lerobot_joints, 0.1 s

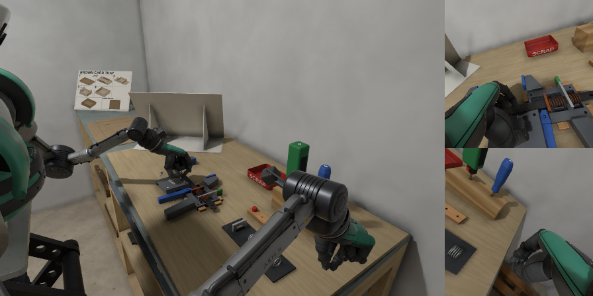R joints 34 66 -18 93 63 -67 11, 546 -439 123, 0 1 -100, 100 0 0, 0, tips 15 41 124, 23 50 125, 6 50 125, -10 41 61, -21 40 54. L joints 23 28 -28 120 19 -83 59, 490 97 58, 4 -35 -94, -97 -23 4, 9, tips 18 -30 106, 18 -64 108, 6 -43 75, -9 -40 66, -21 -39 60. Torso joints 280. Base. Camera 188 -630 508, 50 77 -40, 84 -54 0
{"right_j1.pos": 33.8, "right_j2.pos": 66.2, "right_j3.pos": -17.8, "right_j4.pos": 92.9, "right_j5.pos": 63.2, "right_j6.pos": -66.9, "right_j7.pos": 10.6, "right_grip.pos": 0, "right_thumb_x.pos": 15.4, "right_thumb_y.pos": 41.4, "right_thumb_z.pos": 123.8, "right_index_x.pos": 23.3, "right_index_y.pos": 50.4, "right_index_z.pos": 125.0, "right_middle_x.pos": 6.2, "right_middle_y.pos": 49.7, "right_middle_z.pos": 124.5, "right_ring_x.pos": -9.6, "right_ring_y.pos": 41.0, "right_ring_z.pos": 60.5, "right_little_x.pos": -21.2, "right_little_y.pos": 40.0, "right_little_z.pos": 54.3, "left_j1.pos": 23.1, "left_j2.pos": 27.6, "left_j3.pos": -28.3, "left_j4.pos": 119.5, "left_j5.pos": 19.0, "left_j6.pos": -82.6, "left_j7.pos": 59.1, "left_grip.pos": 9, "left_thumb_x.pos": 17.6, "left_thumb_y.pos": -29.8, "left_thumb_z.pos": 106.0, "left_index_x.pos": 17.8, "left_index_y.pos": -64.2, "left_index_z.pos": 107.7, "left_middle_x.pos": 6.4, "left_middle_y.pos": -43.2, "left_middle_z.pos": 74.6, "left_ring_x.pos": -9.5, "left_ring_y.pos": -40.2, "left_ring_z.pos": 66.4, "left_little_x.pos": -21.3, "left_little_y.pos": -38.9, "left_little_z.pos": 59.7, "t1.pos": 279.6, "forward.pos": 0.0, "left.pos": 0.0, "turn_left.pos": 0.0}

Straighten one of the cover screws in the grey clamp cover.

{"right_j1.pos": 33.8, "right_j2.pos": 66.3, "right_j3.pos": -17.8, "right_j4.pos": 93.0, "right_j5.pos": 63.2, "right_j6.pos": -66.9, "right_j7.pos": 10.6, "right_grip.pos": 0, "right_thumb_x.pos": 15.2, "right_thumb_y.pos": 43.9, "right_thumb_z.pos": 123.6, "right_index_x.pos": 23.5, "right_index_y.pos": 48.2, "right_index_z.pos": 124.8, "right_middle_x.pos": 6.0, "right_middle_y.pos": 48.8, "right_middle_z.pos": 124.4, "right_ring_x.pos": -9.7, "right_ring_y.pos": 41.1, "right_ring_z.pos": 60.7, "right_little_x.pos": -20.6, "right_little_y.pos": 39.9, "right_little_z.pos": 54.5, "left_j1.pos": 22.4, "left_j2.pos": 28.9, "left_j3.pos": -28.5, "left_j4.pos": 119.8, "left_j5.pos": 19.5, "left_j6.pos": -80.3, "left_j7.pos": 57.0, "left_grip.pos": 9, "left_thumb_x.pos": 17.4, "left_thumb_y.pos": -29.2, "left_thumb_z.pos": 106.6, "left_index_x.pos": 17.4, "left_index_y.pos": -64.3, "left_index_z.pos": 107.4, "left_middle_x.pos": 6.4, "left_middle_y.pos": -43.2, "left_middle_z.pos": 74.8, "left_ring_x.pos": -9.5, "left_ring_y.pos": -40.2, "left_ring_z.pos": 66.6, "left_little_x.pos": -20.7, "left_little_y.pos": -39.0, "left_little_z.pos": 59.8, "t1.pos": 279.6, "forward.pos": 0.0, "left.pos": 0.0, "turn_left.pos": 0.0}
